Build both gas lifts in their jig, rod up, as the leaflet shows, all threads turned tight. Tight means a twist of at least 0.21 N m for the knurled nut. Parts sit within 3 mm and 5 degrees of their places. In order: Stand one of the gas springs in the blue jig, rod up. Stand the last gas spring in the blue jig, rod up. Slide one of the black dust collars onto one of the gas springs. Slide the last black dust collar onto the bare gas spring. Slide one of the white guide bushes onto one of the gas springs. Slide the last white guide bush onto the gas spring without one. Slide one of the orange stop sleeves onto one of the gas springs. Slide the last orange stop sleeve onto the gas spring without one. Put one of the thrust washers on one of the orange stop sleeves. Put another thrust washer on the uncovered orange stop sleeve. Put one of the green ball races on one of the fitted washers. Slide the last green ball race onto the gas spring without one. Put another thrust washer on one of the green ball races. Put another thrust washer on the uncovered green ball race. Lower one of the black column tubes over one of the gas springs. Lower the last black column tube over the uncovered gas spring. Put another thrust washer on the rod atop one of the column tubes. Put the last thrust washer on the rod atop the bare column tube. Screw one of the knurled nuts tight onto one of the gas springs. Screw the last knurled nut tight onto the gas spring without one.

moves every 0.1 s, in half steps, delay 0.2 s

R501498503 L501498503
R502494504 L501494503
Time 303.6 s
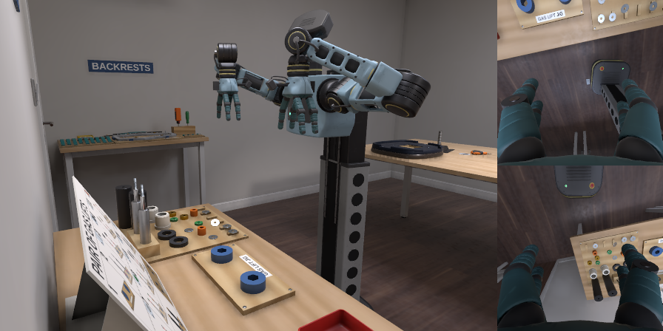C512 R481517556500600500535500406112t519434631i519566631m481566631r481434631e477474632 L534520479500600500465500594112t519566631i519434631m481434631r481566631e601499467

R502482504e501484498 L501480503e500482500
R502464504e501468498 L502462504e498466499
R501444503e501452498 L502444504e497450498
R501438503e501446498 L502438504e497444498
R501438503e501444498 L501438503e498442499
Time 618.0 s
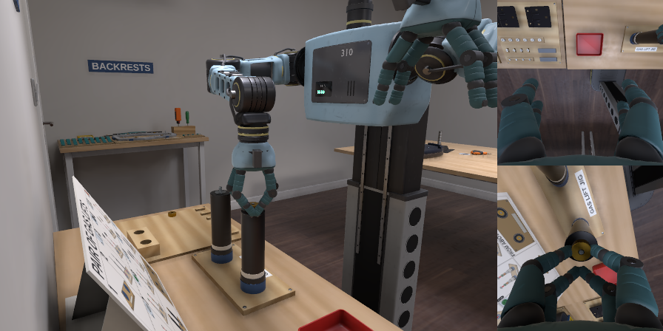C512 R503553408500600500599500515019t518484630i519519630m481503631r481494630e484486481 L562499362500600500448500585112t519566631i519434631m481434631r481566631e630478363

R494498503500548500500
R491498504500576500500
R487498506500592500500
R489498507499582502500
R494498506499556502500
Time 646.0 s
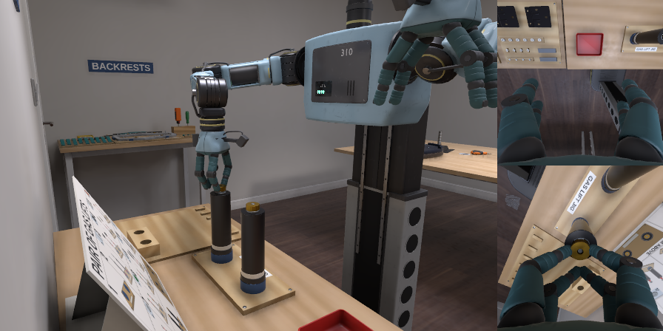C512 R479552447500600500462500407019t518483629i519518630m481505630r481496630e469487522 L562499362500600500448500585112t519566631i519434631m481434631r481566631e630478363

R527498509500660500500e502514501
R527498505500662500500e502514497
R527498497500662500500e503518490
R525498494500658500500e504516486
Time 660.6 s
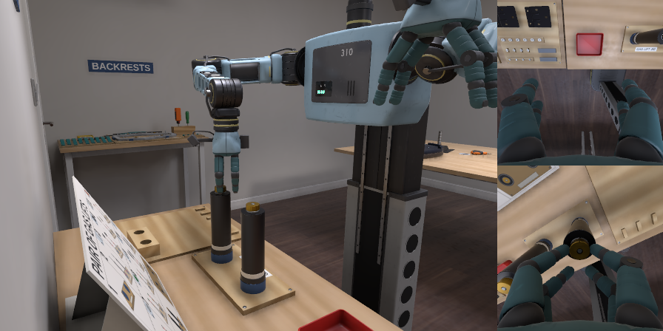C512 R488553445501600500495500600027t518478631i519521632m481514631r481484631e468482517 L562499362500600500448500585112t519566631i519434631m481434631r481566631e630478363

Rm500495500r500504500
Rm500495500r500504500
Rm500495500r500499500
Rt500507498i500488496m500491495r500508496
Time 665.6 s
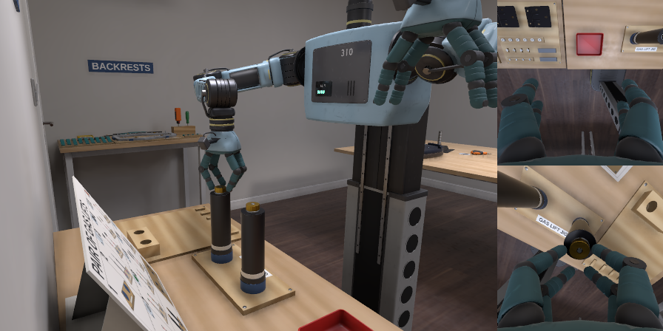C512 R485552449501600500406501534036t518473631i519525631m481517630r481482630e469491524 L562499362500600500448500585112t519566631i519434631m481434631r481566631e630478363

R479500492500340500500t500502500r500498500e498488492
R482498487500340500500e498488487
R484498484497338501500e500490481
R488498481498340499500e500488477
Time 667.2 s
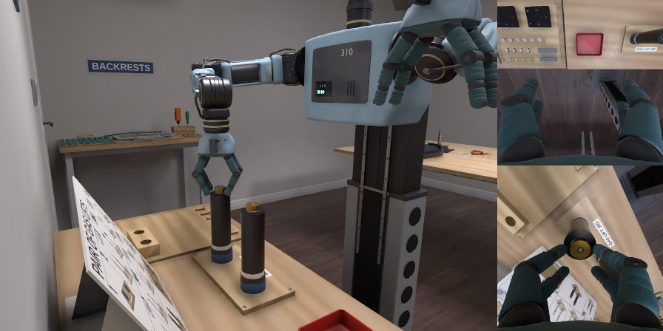C512 R483552440501600500600499503034t519475631i519525631m481525631r481475631e469485514 L562499362500600500448500585112t519566631i519434631m481434631r481566631e630478363

R517498522499340502500e497490512
R514498524500342500500e497492512
R508498521500364500500e497490512
R505500519500392500500
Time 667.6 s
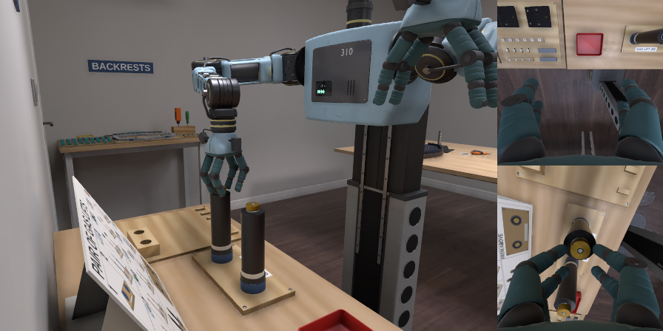C512 R487553442500600500562500579034t519475631i519525631m481525631r481475631e469483515 L562499362500600500448500585112t519566631i519434631m481434631r481566631e630478363

R502500513500432500500
R502500508500464500500
hold
hold
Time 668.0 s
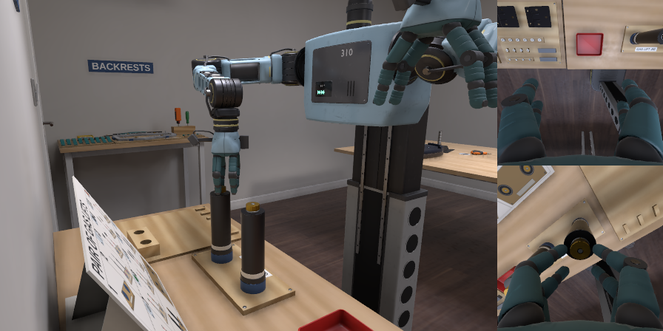C512 R488552444500600500505500600034t519475631i519525631m481525631r481475631e469482517 L562499362500600500448500585112t519566631i519434631m481434631r481566631e630478363

hold
hold
R500500504t500505500i500495500m500495500r500505500
R500502504
Rt500505500i500495500m500495500r500505500
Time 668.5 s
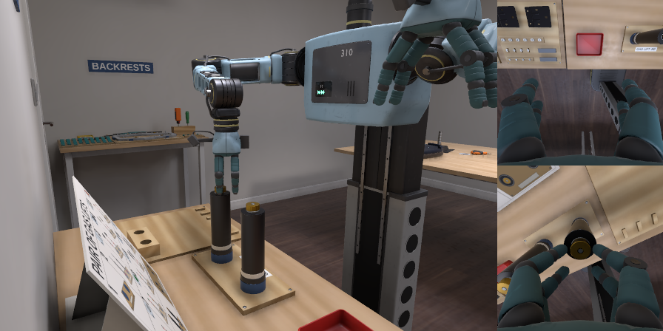C512 R488553445500600500495500600034t519475631i519525631m481525631r481475631e469482517 L562499362500600500448500585112t519566631i519434631m481434631r481566631e630478363

Rt500505500i500495500m500495500r500505500
Rt499500500i500499500m500495500r500505500
Rt500499500m500495500r500505500
Rm500495500r500505500
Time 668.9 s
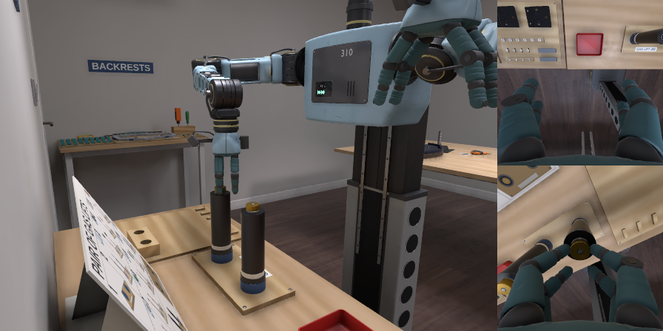C512 R488553445500600500495500600025t519480631i519521631m481519631r481482631e468482517 L562499362500600500448500585112t519566631i519434631m481434631r481566631e630478363

Rm500495500r500505500
Rm500495500r500505500
Rm500495500r500505500
Rm500495500r500505500
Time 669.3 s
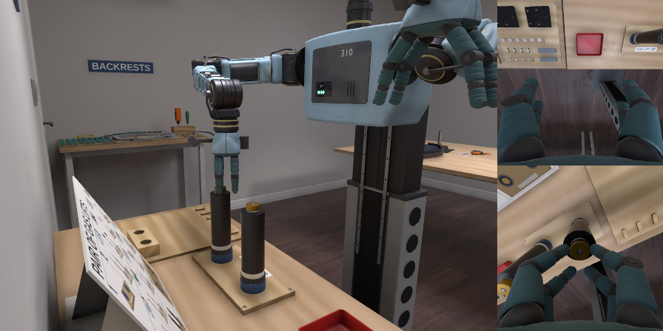C512 R488553445500600500495500600027t519478631i519521631m481513631r481487631e468482517 L562499362500600500448500585112t519566631i519434631m481434631r481566631e630478363

Rm500495500r500505500
Rm500495500r500505500
Rt500508498i500489497m500491496r500509496
Rt500520491i500471486m500475483r500526483
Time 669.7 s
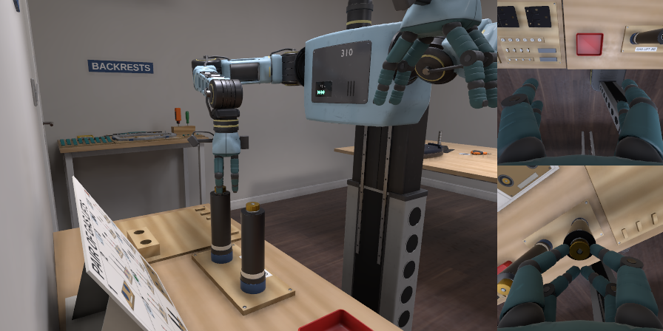C512 R488553445500600500495500600027t519478631i519521631m481507631r481493631e468482517 L562499362500600500448500585112t519566631i519434631m481434631r481566631e630478363

R501498503500504500500t500526487i500462478m500467474r500534474
R503498499500522500500
R504498498500548500500t500519493i500469485m500474483r500526482
R501498491500584500500t500514495i500474489m500479488r500522487
R498498487500614500500
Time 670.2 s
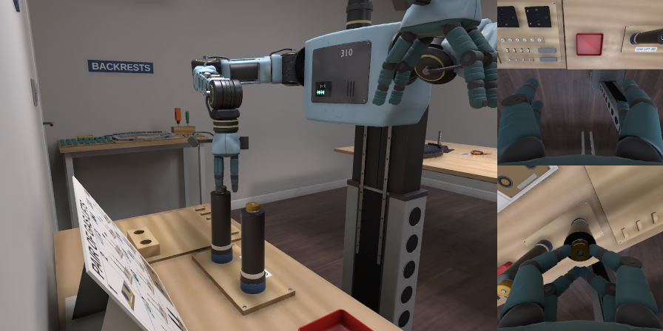C512 R488553445501600500498500600020t519482630i519518631m481505630r481495630e469482517 L562499362500600500448500585112t519566631i519434631m481434631r481566631e630478363

R494498483500634500500t500515494m500479487e503506483
R490498482500642500500t500519492i500470484m500474482r500526482
R485498486500646500500t500522490i500465480m500470478r500530478
R483498490500646500500t500525488i500461476m500466474r500534473
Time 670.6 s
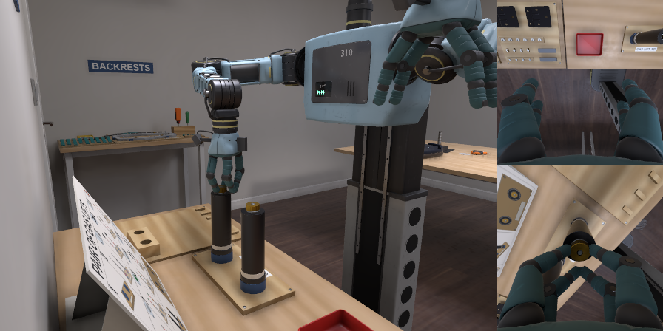C512 R487553443501600500549499587021t519481630i519518631m481505630r481495630e469484516 L562499362500600500448500585112t519566631i519434631m481434631r481566631e630478363

R480498495500648500500t500528485i500458471m500463469r500537468e501506498
R478498498502648501500t500531483i500455466m500461464r500540463e501506498
R477498503502648501500t500532481i500454463m500459461r500541460e500502504
R478498506502646501500t500531482i500454464e500504504
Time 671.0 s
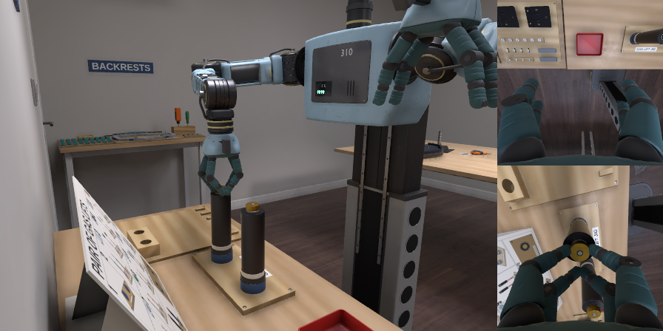C512 R485553440501600500597499525020t519482630i519518631m481505630r481495630e469485514 L562499362500600500448500585112t519566631i519434631m481434631r481566631e630478363

R480500511502646501500i500458466e499506509
R480498514499648502500t499520488i500472477m500458460r500542459e499508513
R481498517500648500500e499508518
R483498520500644500500t499494505i500509507m500499501r500500501e498508522
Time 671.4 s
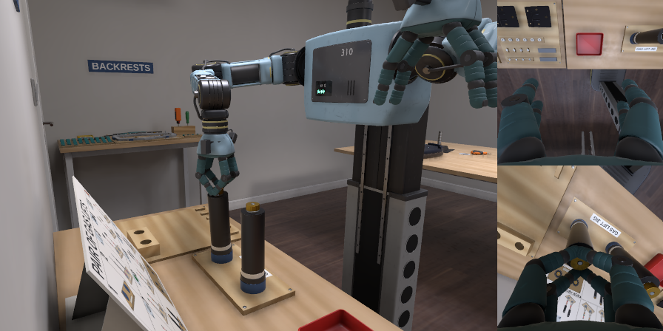C512 R482553441501600500585499448000t519494625i519501623m481505630r481496630e469486515 L562499363500600500448500585112t519566631i519434631m481434631r481566631e630478363

R486500520500626500500t500490505e499504518
R492500518502600501500i500508507
R494502515502564501500i500506506r500501500
R493504508500534500500i500504505r500501500
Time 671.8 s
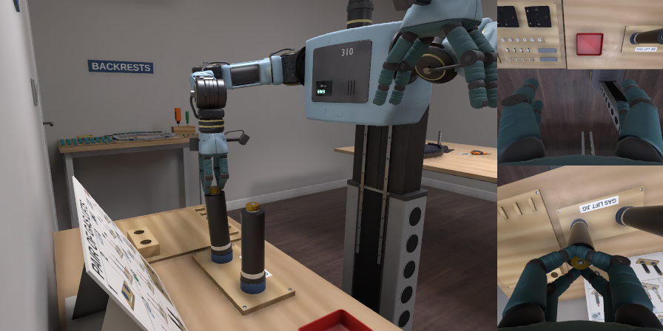C512 R479553443501600500524500403000t518489629i519501625m481507632r481494631e469487519 L562499362500600500448500585112t519566631i519434631m481434631r481566631e630478363

Ri500503504
R492506505t500514494i500489494m500475486r500521488
Rt500526486i500475479m500459469r500537471
Rt500532479i500467466m500452454r500543457
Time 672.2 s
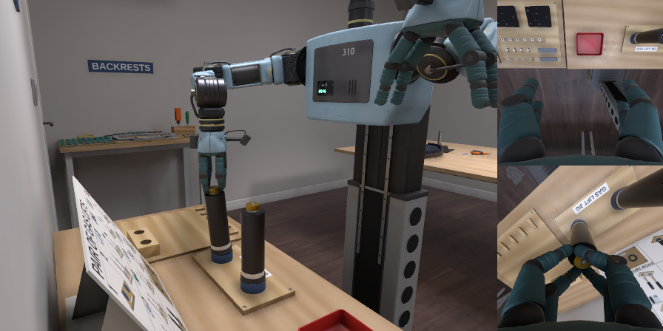C512 R480552444501600500497500400000t519483631i519499627m481510633r481494631e469487520 L563499362500600500448500585112t519566631i519434631m481434631r481566631e630477363

Rt500529481i500469468m500456456r500539460
Rt500523486i500476478m500461465r500533470
Rt500498502i500510506m500500499r500493502
Rt500497503i500511507r500492503
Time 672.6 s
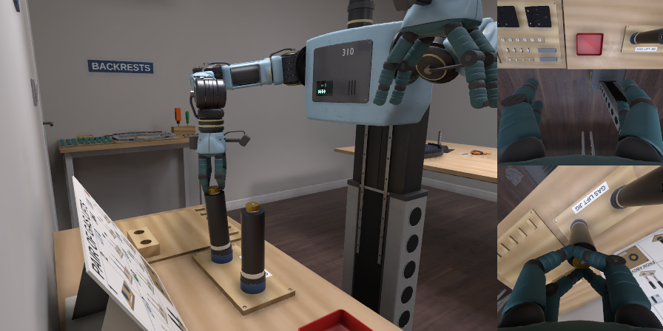C512 R479553444501600500495500400000t519488629i519496625m481506632r481501628e469487520 L562499362500600500448500585112t519566631i519434631m481434631r481566631e630477363

Ri500511506m500500499
R494500503t500501501r500495502
R495492501t500504500
R495482501t500504499m500497499
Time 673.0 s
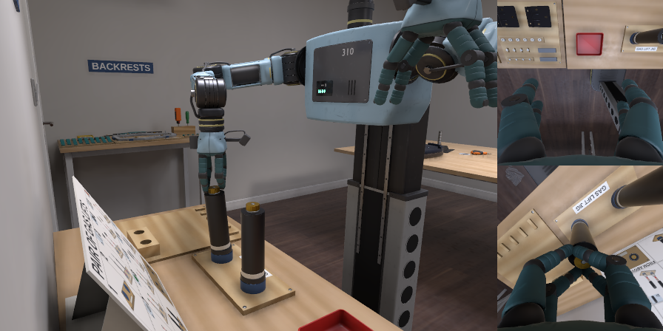C512 R479553445501600500495500400000t519484631i519497626m481509632r481496630e469487520 L562499363500600500448500585112t519566631i519434631m481434631r481566631e630478363

R495480501t500505499i500511504r500501500
Rt500505499m500495499
Rr500498500
Rt500504500i500508503m500500499
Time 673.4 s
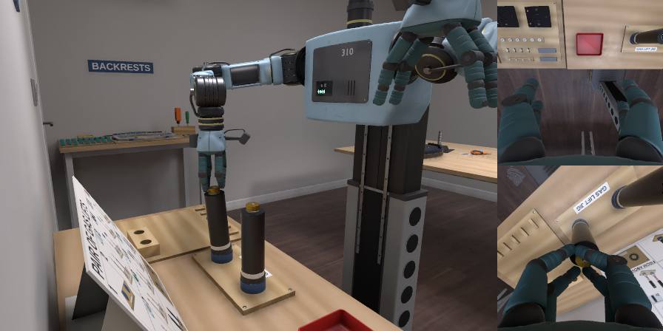C512 R479552445501600500496500400000t519486632i519500627m481511632r481493631e469486520 L562499362500600500448500585112t519566631i519434631m481434631r481566631e630478363

Rt500504500i500505502
Rt500510495i500486493m500482491r500517492
R502498504t500521486i500468478m500466476r500534477
Rt500527480i500461468m500460466r500539467
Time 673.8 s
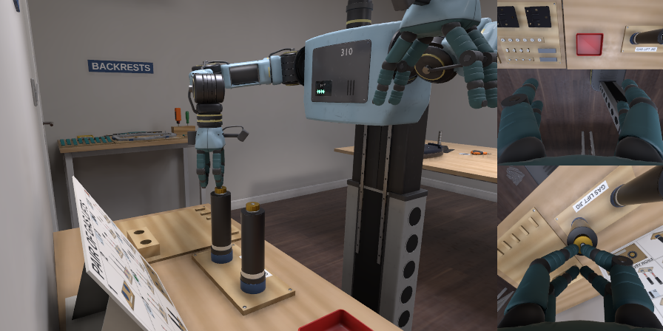C512 R478550445501600500496500400001t519491632i519509630m481508631r481491631e469486520 L562499362500600500448500585112t519566631i519434631m481434631r481566631e630478363

Rm500461466r500539466
Rm500461465
Rt500526482i500464469m500460464r500540465
R501500503t500500502i500501503m500500501r500501501
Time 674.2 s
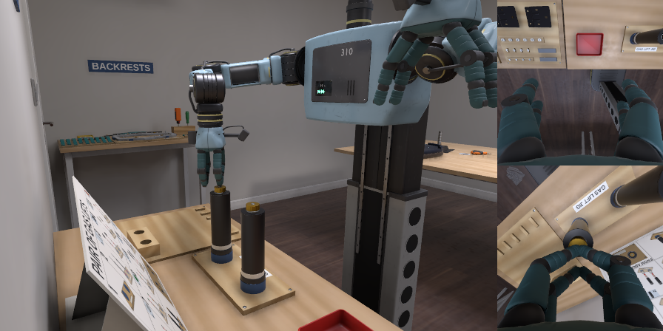C512 R478550445501600500496500400000t519495629i519504628m481504630r481495630e469486520 L562499362500600500448500585112t519566631i519434631m481434631r481566631e630478363

hold
Rm500501501r500501501
Rt500502499i500497499m500495498r500505498
R501496503t500503498m500493497r500506497
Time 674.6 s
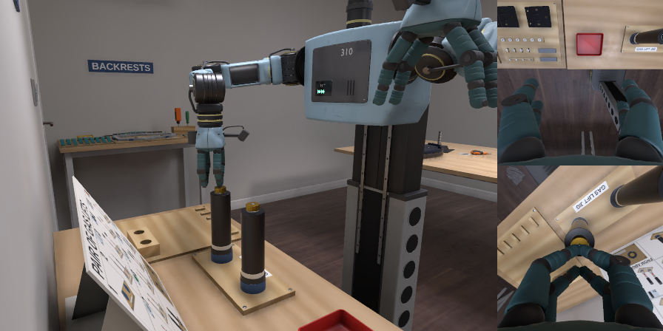C512 R478550445501600500496500400000t519493631i519506631m481506631r481493632e469486520 L562499362500600500448500585112t519566631i519434631m481434631r481566631e630478363

R501490503t500514492i500480488m500477487r500522487
R501484503t500525483i500465472m500463470r500537471
Rt500532476i500458459m500456456r500545457
Rt500531477m500456457r500544458
Rt500530478i500459460
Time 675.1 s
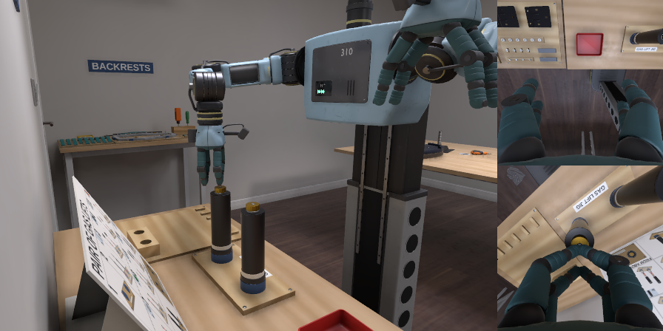C512 R478548445501600500496500400000t519495629i519504630m481504631r481495631e469485520 L562499362500600500448500585112t519566631i519434631m481434631r481566631e631478363

hold
Rt500529478m500458457r500542458
R501500503500498500500t500526480i500462464m500460461r500540462
R502500501500480500500t500517487i500472476m500470474r500530474
R502500497500458500500t500496498i500498494m500497493r500504493
R505500491500422500500t500478502i500522501m500522500r500479500
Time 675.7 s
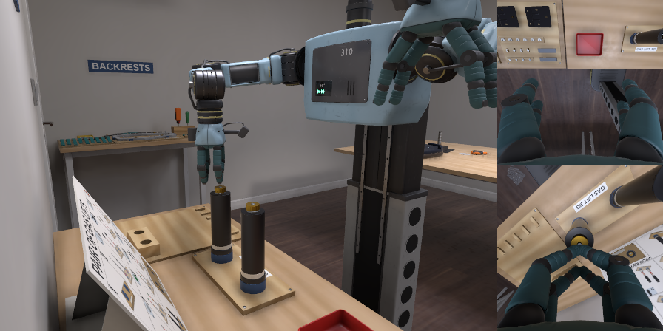C512 R478548445501600500496500400000t519495629i519504630m481504631r481495630e468485520 L562499362500600500448500585112t519566631i519434631m481434631r481566631e631478363

R506500485500392500500t500476503i500526503m500526502r500475502
R510498483499372502500t500482503i500522504m500522503r500479503e502492478
R515498483499362502500m500511501e502490478
R517498487499360502500t500499500i500503500m500503500r500497500e501490482
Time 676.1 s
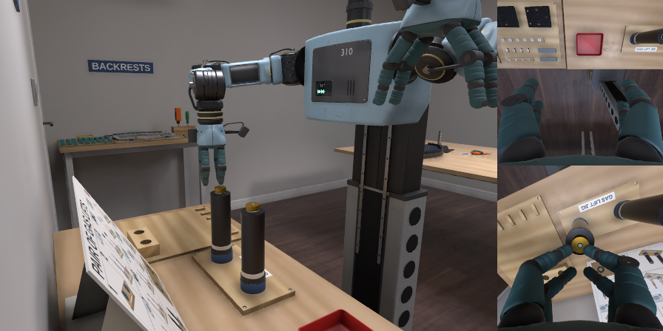C512 R479548443501600500530500405024t519478630i519518629m481518630r481482630e469485519 L562499362500600500448500585112t519566631i519434631m481434631r481566631e630478363

R519500491500358500500t500501500e502494480
R522500494500358500500m500499500r500501500e502496485
R523500497500358500500t500502500i500499500e501492491
R524498503500358500500
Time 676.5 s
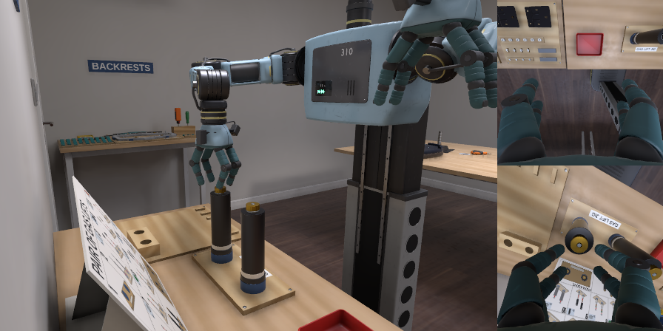C512 R481548441500600500582500443041t519471631i519528631m481528631r481472631e469484515 L562499362500600500448500585112t519566631i519434631m481434631r481566631e631478363

R524498507500358500500m500499500r500501500
R521502512500358500500
R519506516500358500500t500501500i500499500m500499500r500501500
R517510519500358500500m500499500e499496506
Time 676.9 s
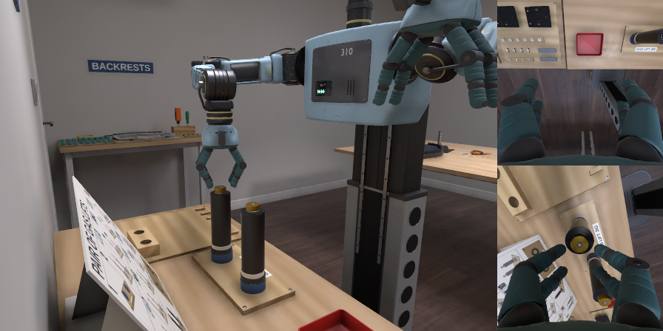C512 R485548440500600500596500527038t519473631i519527631m481527631r481473631e469483514 L562499362500600500448500585112t519566631i519434631m481434631r481566631e631478363

R514512520500360500500
R509512519500376500500
R506514517500400500500
R504514514498436499500
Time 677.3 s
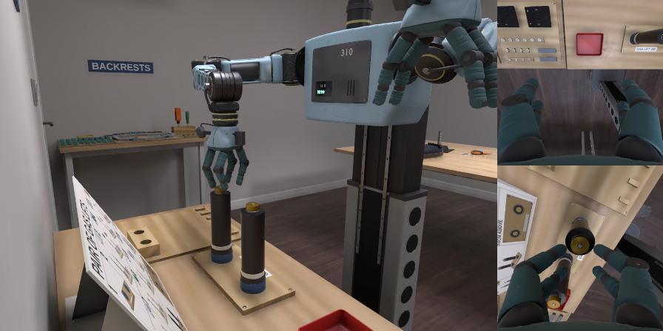C512 R487549442500600500558500582037t519474631i519526631m481527631r481473631e469482515 L562499362500600500448500585112t519566631i519434631m481434631r481566631e630478363

R502514508498466499500
R501510505
R501506503500496500500
R501502503
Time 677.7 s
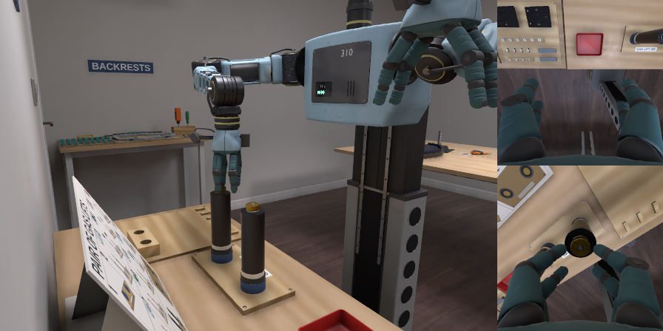C512 R488552444500600500507500600036t519474631i519526631m481526631r481473631e469483517 L562499362500600500448500585112t519566631i519434631m481434631r481566631e630478363

hold
hold
R500500504t500505500i500496500m500495500r500504500
hold
R498502503t500505500i500496500r500504500
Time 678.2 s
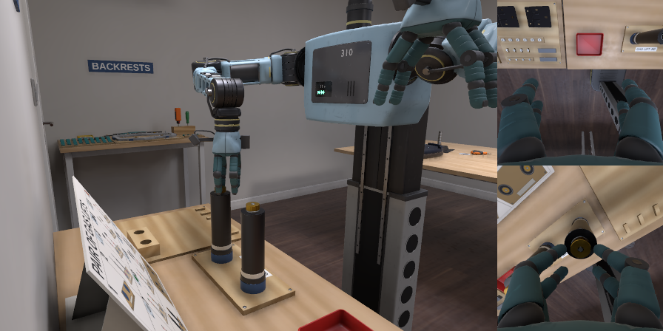C512 R488552444500600500506500600036t519474631i519526631m481526631r481473631e469484517 L562499362500600500448500585112t519566631i519434631m481434631r481566631e630478363

Rt500505500i500496500m500495500r500504500
Rt500505500i500496500m500495500r500504500
Rt499500500i500499500r500504500
Ri500501500m500495500r500504500
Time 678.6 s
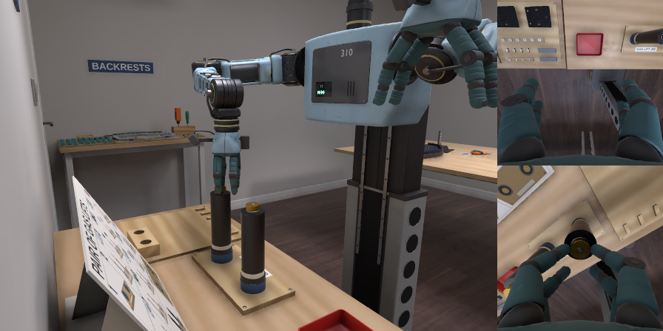C512 R488553444500600500506500600026t519480631i519522631m481521631r481478631e469484517 L562499362500600500448500585112t519566631i519434631m481434631r481566631e630478363

Rm500496500r500504500
Rm500496500r500504500
Rm500495500r500504500
Rr500504500
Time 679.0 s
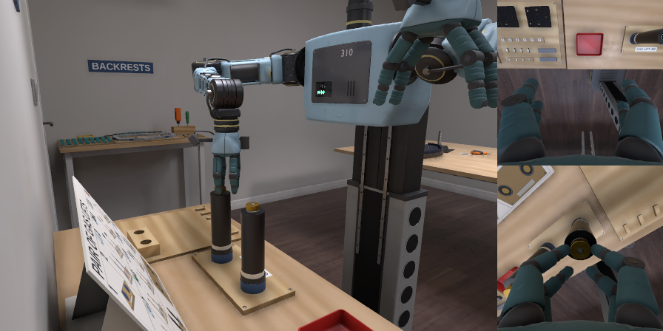C512 R488553444500600500506500600027t518479631i519523631m481516631r481482631e469484517 L562499362500600500448500585112t519566631i519434631m481434631r481566631e630478363

Rm500495500r500504500
Rm500495500r500499500
hold
Rm500495500
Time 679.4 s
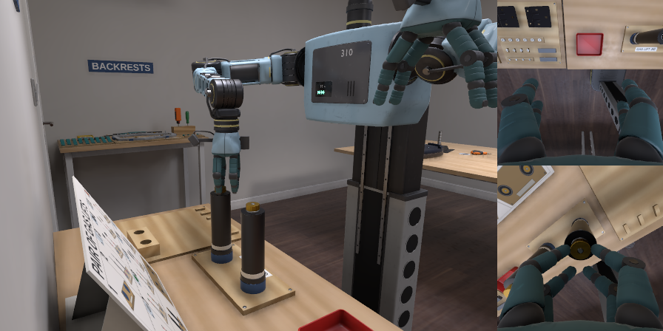C512 R488553444500600500506500600027t518479631i519523631m481511631r481487631e469484517 L562499362500600500448500585112t519566631i519434631m481434631r481566631e630478363

R501498503500504500500t501507498i500491498m500492497r500508497
R502498501500528500500t501520491i500471487m500475484r500528485
R502498497500552500500t500531483i500457473m500463468r500541470
R502498497500552500500t500533480i500454466m500463463r500540465
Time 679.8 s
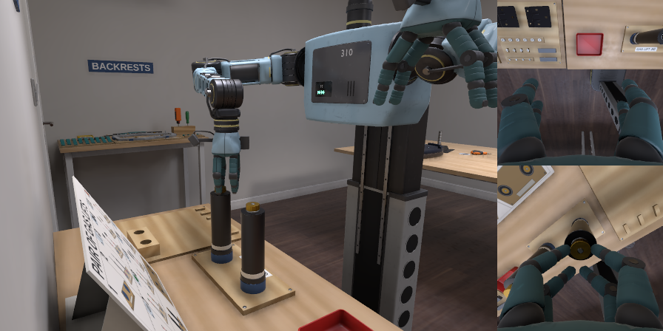C512 R488553444500600500506500600026t518480631i519522631m481505630r481486630e469484517 L562499362500600500448500585112t519566631i519434631m481434631r481566631e630478363

Ri500454466m500463464r500540466
Rt500531482
hold
hold
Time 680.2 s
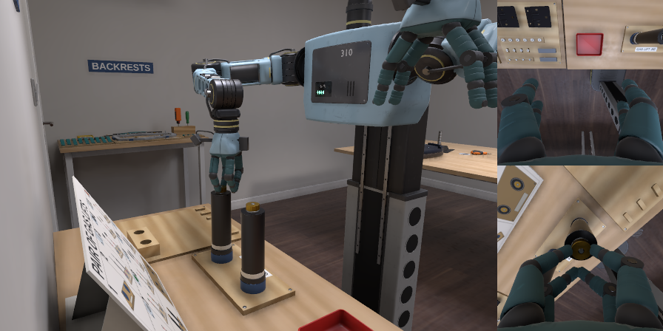C512 R488553443500600500529500596020t518484629i519519630m481501628r481492628e469485516 L562499362500600500448500585112t519566631i519434631m481434631r481566631e630478363

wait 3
R501496503
hold
hold
R497496498499536502500e500494496
R492496490499574502500
R488496488499604502500
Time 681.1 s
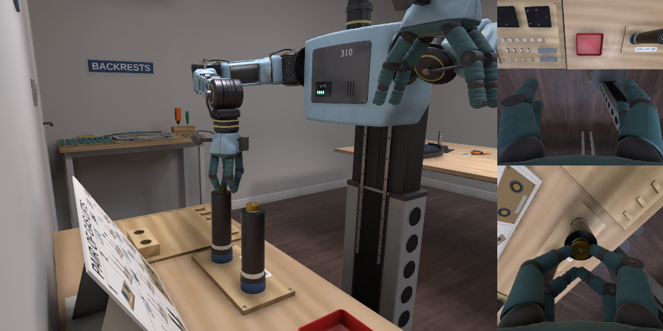C512 R488553443500600500531500595020t518484629i519520630m481501628r481492628e469485516 L562499362500600500448500585112t519566631i519434631m481434631r481566631e630478363

R488496488500610500500
R492496493500582500500
R495496497500548500500
hold
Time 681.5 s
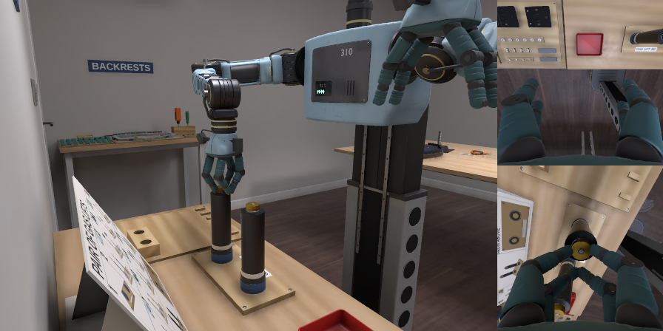C512 R486553442500600500564500577019t518484629i519519630m481501628r481492628e469485515 L562499362500600500448500585112t519566631i519434631m481434631r481566631e631478363

hold
R501496503499502502500
hold
Rt501530483i500454465
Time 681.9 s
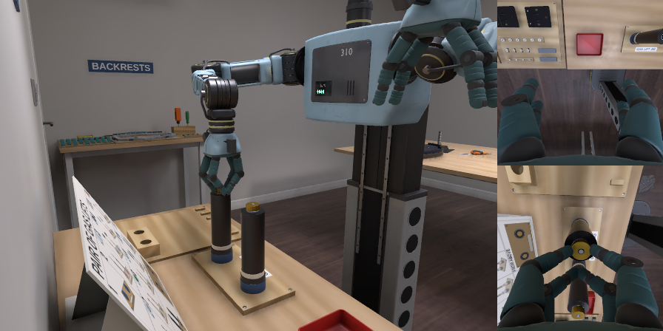C512 R485553441500600500583499556019t518484629i519519630m481501628r481492628e469486515 L562499362500600500448500585112t519566631i519434631m481434631r481566631e631478363

hold
R499496502500518500500
R495496501500546500500
R490496501500576500500e500500500
R487496502499592502500e500498500
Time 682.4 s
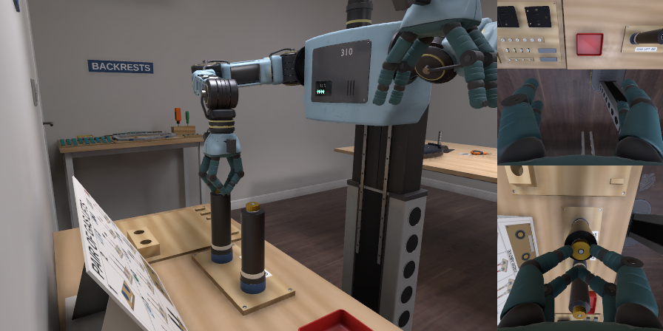C512 R485553441500600500585500552019t518484629i519519630m481501628r481492628e469486515 L562499362500600500448500585112t519566631i519434631m481434631r481566631e631478363

R489496503499582502500
R494496503500554500500
R498496503500528500500
hold
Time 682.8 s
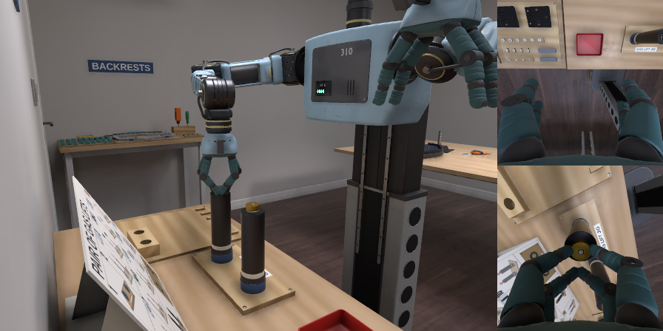C512 R483553440500600500599500511019t518484629i519519630m481501628r481492628e469486515 L562499362500600500448500585112t519566631i519434631m481434631r481566631e631478363

R501496503
hold
R501496503500506500500
R498496503500528500500
R494496506500552500500
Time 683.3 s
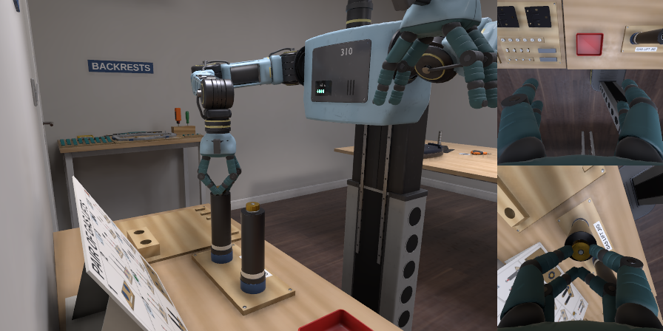C512 R483553440500600500600500504019t518484629i519519630m481501628r481492628e469486515 L562499362500600500448500585112t519566631i519434631m481434631r481566631e631478363

R491496507500574500500
R490496508502578501500
R493496508502560501500
R497496505500536500500
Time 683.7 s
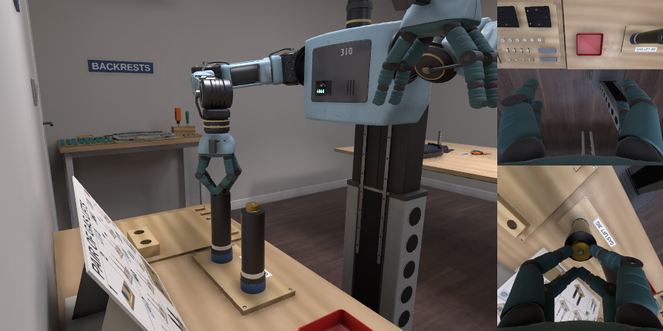C512 R482553441500600499598500482019t518484629i519519630m481501628r481492628e469487516 L562499362500600500448500585112t519566631i519434631m481434631r481566631e631478363

hold
hold
hold
hold
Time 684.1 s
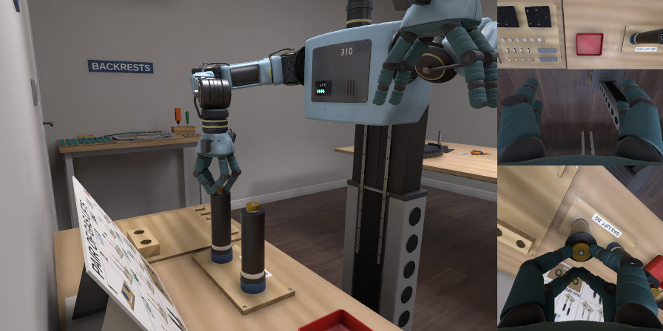C512 R481553441500600500591500458019t517484629i519519630m481501628r481492628e469487516 L562499362500600500448500585112t519566631i519434631m481434631r481566631e631478363

R500496504500518500500
R499496506500530500500e499496502
R499496506500530500500
hold
hold
